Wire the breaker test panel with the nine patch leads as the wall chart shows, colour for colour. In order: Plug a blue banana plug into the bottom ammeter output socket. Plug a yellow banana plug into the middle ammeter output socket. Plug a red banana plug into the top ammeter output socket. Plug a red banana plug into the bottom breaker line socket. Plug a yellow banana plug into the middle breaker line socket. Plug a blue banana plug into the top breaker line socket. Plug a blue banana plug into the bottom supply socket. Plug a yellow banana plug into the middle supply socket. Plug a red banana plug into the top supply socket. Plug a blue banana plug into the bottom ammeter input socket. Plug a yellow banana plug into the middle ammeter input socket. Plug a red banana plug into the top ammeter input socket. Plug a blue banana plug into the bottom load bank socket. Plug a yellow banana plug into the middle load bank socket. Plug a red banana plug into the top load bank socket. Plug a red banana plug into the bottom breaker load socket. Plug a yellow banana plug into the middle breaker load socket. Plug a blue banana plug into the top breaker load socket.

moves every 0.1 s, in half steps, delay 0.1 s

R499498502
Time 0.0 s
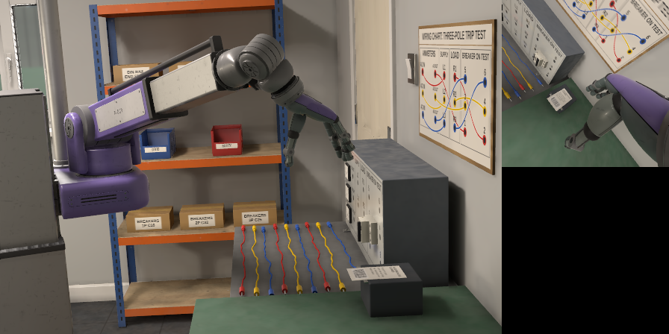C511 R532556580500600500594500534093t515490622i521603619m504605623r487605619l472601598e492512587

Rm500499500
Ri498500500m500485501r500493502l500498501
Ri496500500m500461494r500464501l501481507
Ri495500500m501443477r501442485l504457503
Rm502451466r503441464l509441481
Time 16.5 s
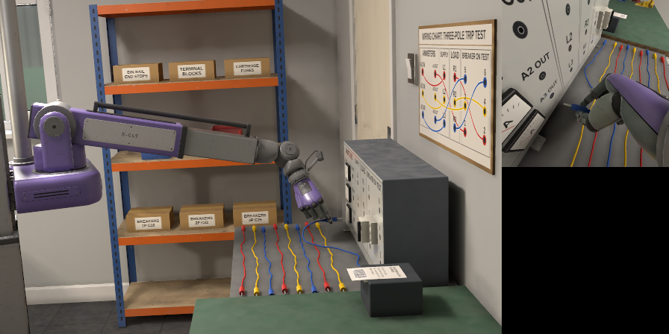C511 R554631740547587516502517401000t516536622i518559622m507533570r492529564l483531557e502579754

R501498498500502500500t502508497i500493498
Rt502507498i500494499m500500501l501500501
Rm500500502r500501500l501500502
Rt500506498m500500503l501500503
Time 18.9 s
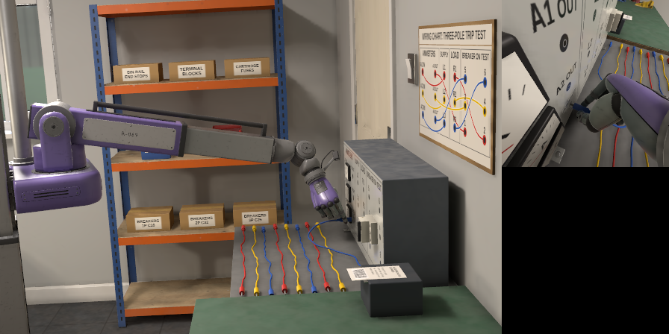C511 R565631740546587516502517401000t514537621i516559622m507533571r492529565l482530558e513579754

R513498502t506528486i506471488m500500499l501501500
R518500502t507529485i506470487
R521500502t507528485i506469486
R521500502i506470487l501500500
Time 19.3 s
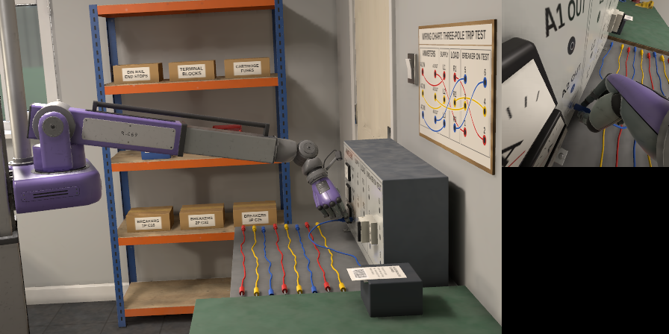C511 R567631740546587516502517401000t513538621i516559622m507533570r492529564l483531557e516579754

R515500503
Rt507527486i506469486
R512502503500498500500
hold
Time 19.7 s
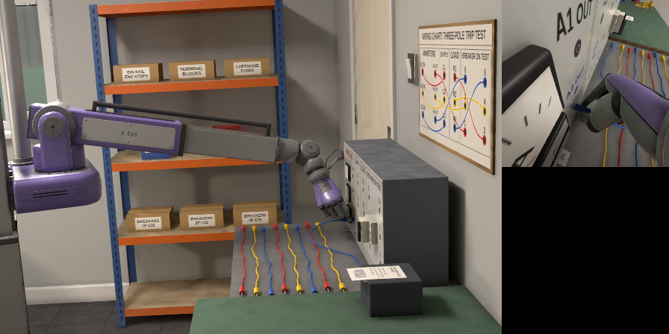C511 R567631740546588516502517401000t511538621i516560622m507533570r492529564l483531557e516579755

hold
R504502501
R500502500
R496502499
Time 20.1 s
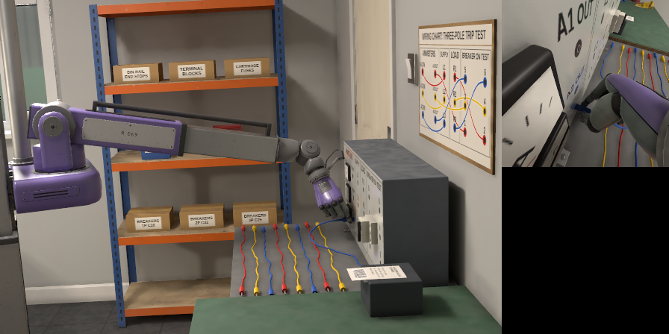C511 R567631740546588516502517401000t512538621i516559622m507533570r492529564l483531557e516579754

R494500501
R494500501
hold
R497500501
hold
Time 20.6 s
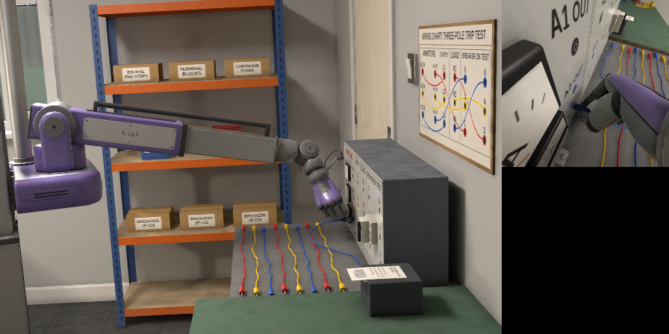C511 R566631740546587516503517401000t513538621i517559622m507533570r492529564l483531557e515579754

hold
Rt502515494i502484495
Rt499500500i499500500r500500501l501500500
Rt500499500i500501500r500500501l500500501
R498500499r500500499l499500500
Rt500499500i501500500r500500499l500500499
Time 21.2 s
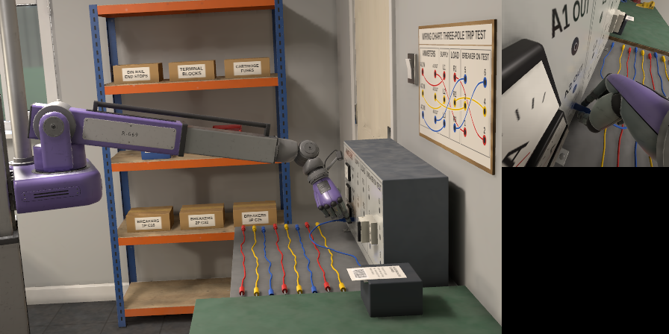C511 R566631740546587516503517401000t513536621i516562622m507533570r493529565l483531557e515579754

Rl501500500
Rt500495500i499504501m500500501r500500501l501500501
Rt501491500i498508501m500501508r499501505l500500505
Rt502493500m500502509r499500506l500501509
Ri500502500m500502507r499500504l500500506
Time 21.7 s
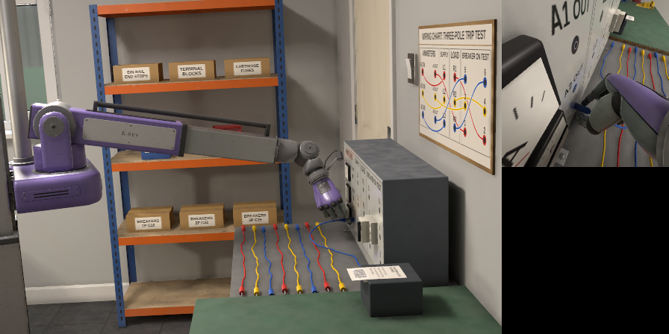C511 R566631740546587516503517401006t513529621i515567623m507533575r492529567l482531560e515579754

Rt501499501i500499500m500503505r500500506l500500506
Rm500501503r500500505l500500505
R493490500m500501503r500501503
R484476499m499500505r500501502
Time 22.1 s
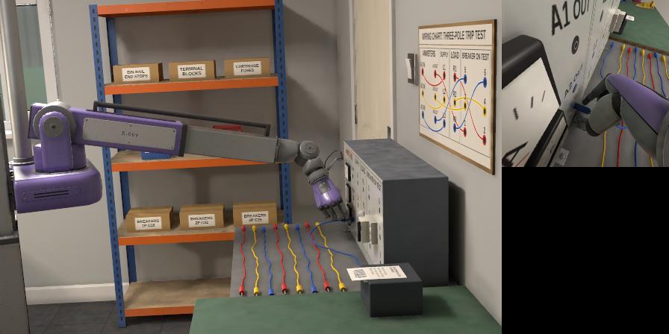C511 R566631740546587516503517401009t514527622i515568623m507536581r492529575l482531567e515579754

R469468499500492500500m499501505r499501502l500501502
R452468497499476497500r499501502
R440474496499462497500t500502500i500498500l500501502
R434482495498452496500t501507498i501493499m500499499r500500499
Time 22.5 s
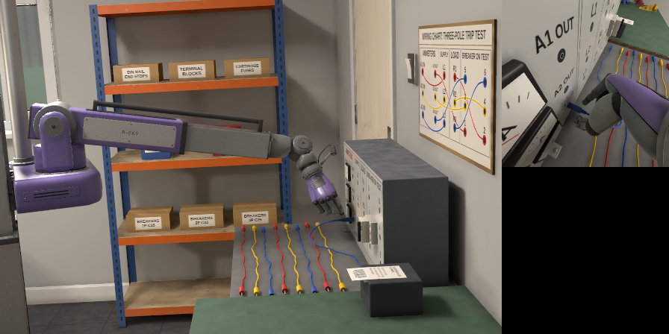C511 R559625740544587521514516402010t515527622i515567623m506537586r491531578l482532569e503574750

R437490497499448494500t500502500i500498500m501500500r500501500
R441494499499446494500t501504499i501496499r500500499
R449498505499446494500t501508497i501491498m500499497r500499497l501500498
R458502513499448494500t500501500i500499500m499500500r500499500l501501501
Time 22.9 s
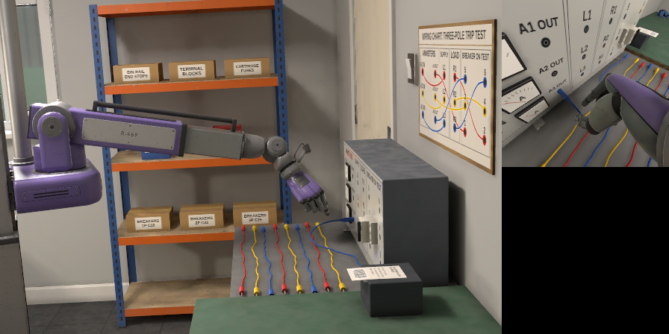C511 R546624740537586535549514414002t515532621i516562622m507536586r491531578l482532570e485574741

R470506523499448494500t500505498i500496499m500499499r500500498l501500500
R485510538498446496500t501511496i502489497m500498496r500499496l501500497
R498516547498446496500t499495502i499506501m500501502r500500501l500500502
R507518555499446494500t499491503l500501502
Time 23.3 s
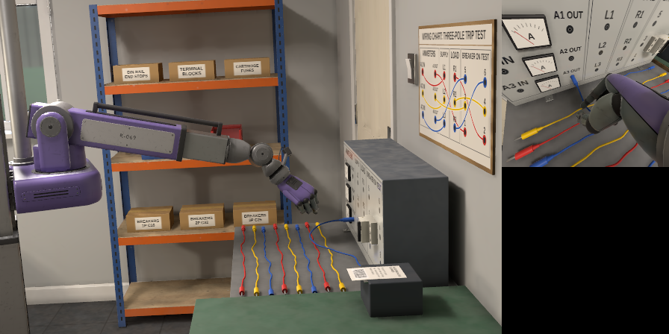C511 R541626747524586545578510438000t516541618i517553620m506535583r491530575l482532567e481576737

R514522555499446494500r500501502
R520526554501446496500l500501501
R521530552499446497500
R517532547499448497500
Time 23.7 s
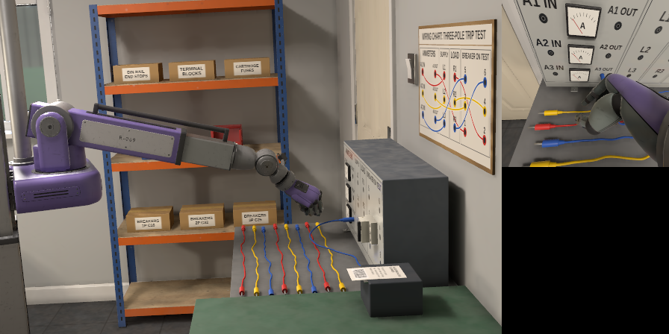C511 R543631758509586550596506471005t515531622i515565623m506537587r491531578l482533570e488582736

R512530539501456496500
R507524529502468497500
R504514519501480498500
R501506510500490500500
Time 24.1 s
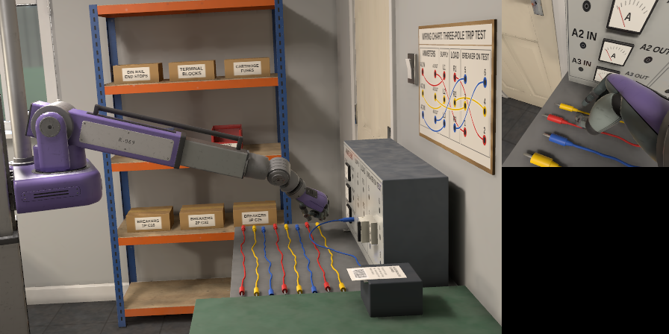C511 R545637766497587550600504499005t515530622i515565623m506537587r491531578l482533570e495587736

R501502503500496500500
hold
hold
hold
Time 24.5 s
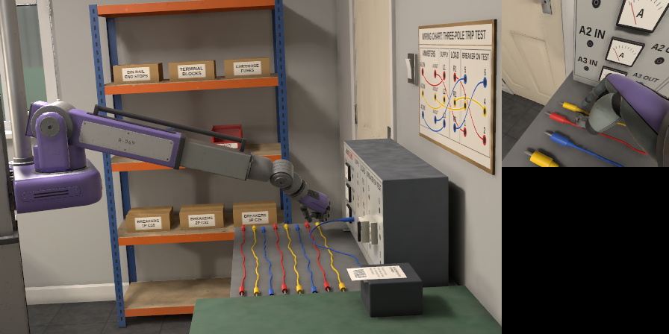C511 R546637766496587550600504502005t515530622i515565623m506537587r491531578l482533570e496587736

R506502513500498500500
R511508527
R512518532502498501500
R510524525t500502500i500499500
